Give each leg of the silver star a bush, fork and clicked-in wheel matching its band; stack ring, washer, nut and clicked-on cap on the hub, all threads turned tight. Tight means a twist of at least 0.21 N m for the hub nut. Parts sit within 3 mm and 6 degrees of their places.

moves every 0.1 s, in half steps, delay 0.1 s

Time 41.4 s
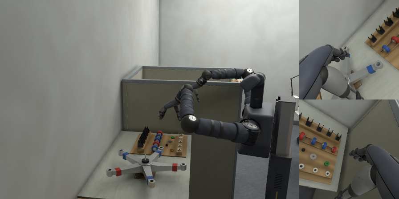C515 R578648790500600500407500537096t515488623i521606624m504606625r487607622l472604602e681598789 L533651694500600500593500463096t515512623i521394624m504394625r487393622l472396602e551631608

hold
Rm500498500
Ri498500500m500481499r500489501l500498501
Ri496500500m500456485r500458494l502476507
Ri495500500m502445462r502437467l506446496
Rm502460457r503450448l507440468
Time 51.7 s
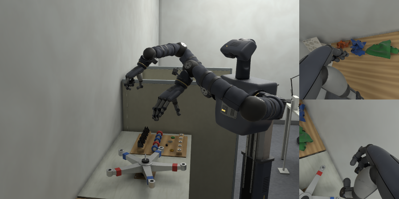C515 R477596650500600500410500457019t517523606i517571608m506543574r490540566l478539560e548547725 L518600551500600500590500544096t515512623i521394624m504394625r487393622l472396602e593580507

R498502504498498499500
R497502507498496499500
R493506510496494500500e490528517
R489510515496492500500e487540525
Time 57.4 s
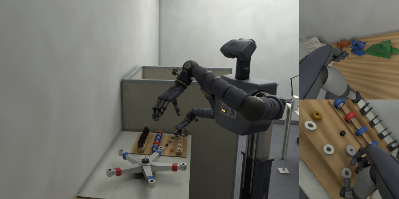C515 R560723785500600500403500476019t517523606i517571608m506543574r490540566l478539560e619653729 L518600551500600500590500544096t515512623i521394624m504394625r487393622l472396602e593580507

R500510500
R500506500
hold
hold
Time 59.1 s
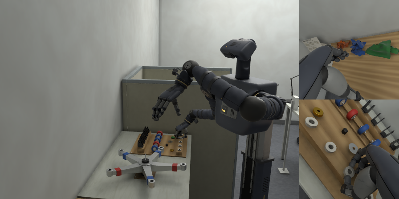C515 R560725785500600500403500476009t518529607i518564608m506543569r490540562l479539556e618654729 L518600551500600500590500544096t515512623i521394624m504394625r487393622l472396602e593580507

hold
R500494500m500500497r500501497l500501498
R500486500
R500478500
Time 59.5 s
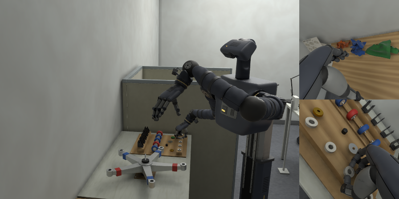C515 R560724785500600500403500476009t518529607i518564608m506543566r490540558l479540553e618654729 L518600551500600500590500544096t515512623i521394624m504394625r487393622l472396602e593580507

R500472500m500501498r500501498l500501498
R498468499
R495464498
R475462491i506474482m500501499r499502499l500501500
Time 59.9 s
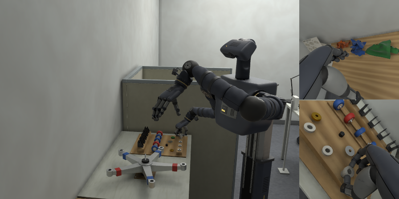C515 R560719785500600500403500476009t519530607i518564608m506544564r490541556l478541551e620652729 L518600551500600500590500544096t515512623i521394624m504394625r487393622l472396602e593580507

R451460482
R423462472
R403464463
R390466457
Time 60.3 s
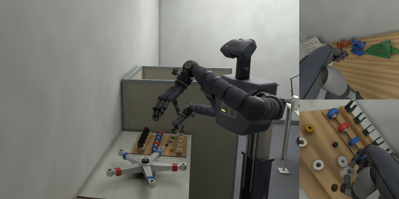C515 R551711782500600500403500476010t519530607i518564608m506545563r490543556l478542551e620652730 L518600551500600500590500544096t515512623i521394624m504394625r487393622l472396602e593580507

R387468454
R385472449500504500500
R387474445500506500500
R388476441500512500500
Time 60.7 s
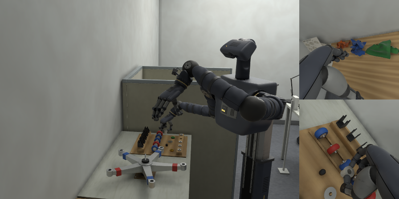C515 R527705772500600500403500477010t519530607i518564608m506545563r490543556l478542551e611653732 L518600551500600500590500544096t515512623i521394624m504394625r487393622l472396602e593580507

R390478438499518502500
R392480432499522502500
R397480428500526500500
R402482421500528500500e432524481
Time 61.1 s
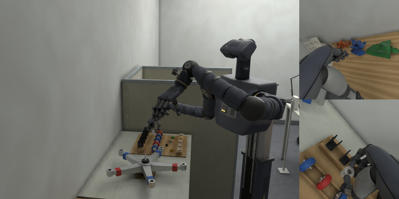C515 R501700757500600500400500491010t519530607i518564608m506545563r490543556l478542551e596656732 L518600551500600500590500544096t515512623i521394624m504394625r487393622l472396602e593580507

R403484417499528502500e427528472
R406488412499528502500e425526467
R410488407500528500500e421524460
R415490405500528500500e419522451
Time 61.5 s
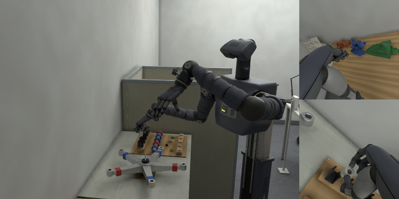C515 R480697739500600500401500511010t519530607i518564608m506545563r490543556l478542551e580662725 L518600551500600500590500544096t515512623i521394624m504394625r487393622l472396602e593580507

R419492402500526500500e419520442
R422498400499524502500
R424502400499522502500
R433506409500520500500
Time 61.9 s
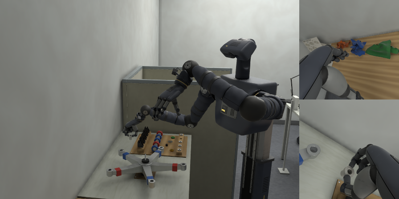C515 R465695720500600500404500528010t519530607i518564608m506545563r490543556l478542551e567665716 L518600551500600500590500544096t515512623i521394624m504394625r487393622l472396602e593579507

R445512423500514500500
R464520444500508500500
R478524466
R491516485
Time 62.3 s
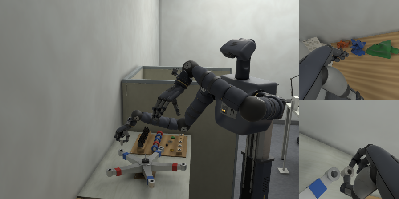C515 R453699703500600500408500538010t519530607i518564608m506545563r490543556l478542551e554666702 L518600551500600500590500544096t515512623i521394624m504394625r487393622l472396602e593579507

hold
hold
hold
R502508501500496500500
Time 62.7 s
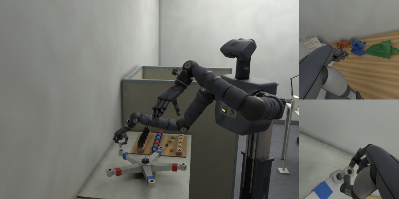C515 R452700702500600500408500538010t519530607i518564608m506545563r490543556l478542551e553666701 L518600551500600500590500544096t515512623i521394624m504394625r487393622l472396602e593579507

R504514502499492497500
R505518502499492497500t500526483i506474481
R502518501
R500522500
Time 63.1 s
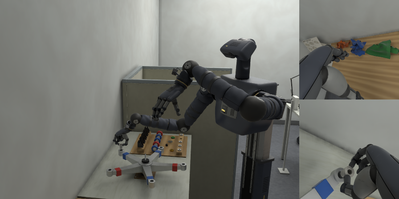C515 R453703702501600499406502534010t518530607i518564608m506545563r490543556l478542551e554666702 L518600551500600500590500544096t515512623i521394624m504394625r487393622l472396602e593579507

R501522498
R503522499
R502522501
R502518501
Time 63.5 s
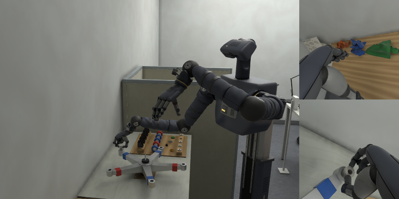C515 R453707702501600499406501534010t517530607i518564608m506545563r490543556l478542551e555667702 L518600551500600500590500544096t515512623i521394624m504394625r487393622l472396602e593579507

hold
hold
R500514500498500490500
R498516499495500487500
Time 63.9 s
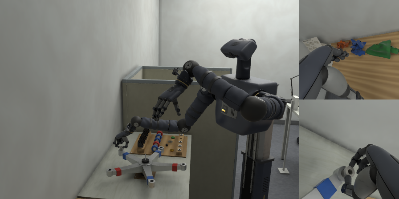C515 R452707702502600499406503534010t517530607i518564608m506545563r490543556l478542551e554666701 L518600551500600500590500544096t515512623i521394624m504394625r487393622l472396602e593579507

R503516499500500500500
R505514498506500516500
R507512499506500516500t504525484
R505510498503500508500t504523487
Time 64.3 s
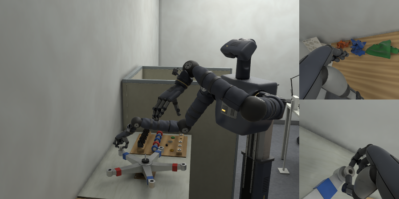C515 R452708702496600501406496534008t517532605i518564608m506545563r490543556l478542551e557668701 L518600551500600500590500544096t515512623i521394624m504394625r487393622l472396602e593580507

R503504497499500497500
R501502498497500488500t502522490
R501502498496500489500
hold
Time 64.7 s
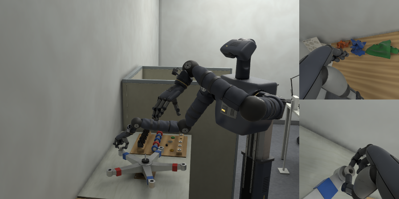C515 R452709702500600499406501534008t517532605i518564608m506545563r490543556l478542551e555667701 L518600551500600500590500544096t515512623i521394624m504394625r487393622l472396602e593579507

hold
hold
Rt502517492i505478486
Rt500506498i501491497
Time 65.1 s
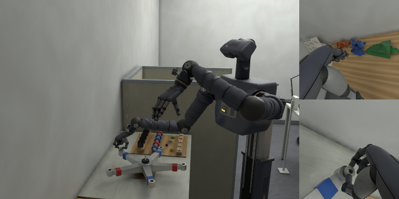C515 R452709702501600499406501534008t517532605i518564608m506545563r490543556l478542551e555667701 L518600551500600500590500544096t515512623i521394624m504394625r487393622l472396602e593579507

Rt500499500i500501500
Rt500498500i500502500
Rt500497501i500503500
Rt499496500i500503499
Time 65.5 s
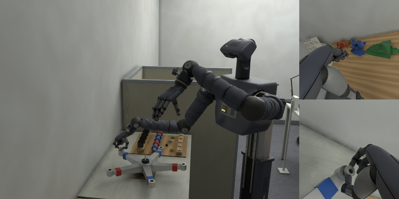C515 R453709702501600499406501534011t517530605i517567609m506545563r490543556l478542551e555667701 L518600551500600500590500544096t515512623i521394624m504394625r487393622l472396602e593579507

Rt499494501i499505499m500499505r500498504l501498503
Rm500498507r500499504l500499503
Ri500502500m500498507r500498507l500499504
Rm500500506l500499502
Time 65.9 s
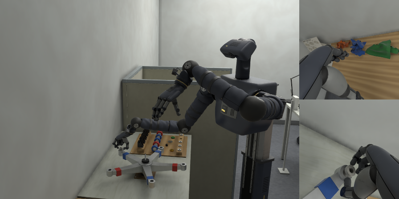C515 R453709702501600499406501534019t516524606i517572608m506543569r490541560l478541554e555667701 L518600551500600500590500544096t515512623i521394624m504394625r487393622l472396602e593579507

Rt500499500i500499500m500500504r500500504l500500502
Rm500501503r500500502l501498503
Rr500500502
Rm500500501l501499503
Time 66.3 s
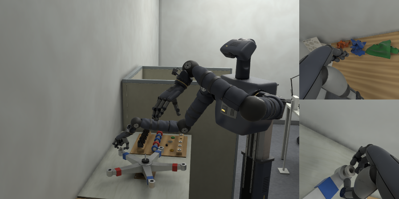C515 R453709702501600499406501534020t516523606i517571608m506544574r490540565l479539558e555667701 L518600551500600500590500544096t515512623i521394624m504394625r487393622l472396602e593579507

Rr500500501
R500498500
R500484500
R500470500502500501500t501504500i501496500
R499474502t501512500i501489500
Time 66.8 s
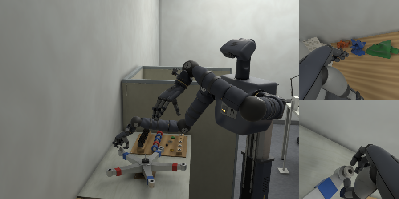C515 R453707702501600499406501534019t516523606i517571608m506543574r490540566l479539560e555667701 L518600551500600500590500544096t515512623i521394624m504394625r487393622l472396602e593579507

Rt501506498i501494497m500500499r500500499l500500499
Rt500499500i500498500m499500500r500500501l501500500
Rt500503500i500497500m500500501l500500501
Rt500504498i501492497m500500499r500500499l500500499
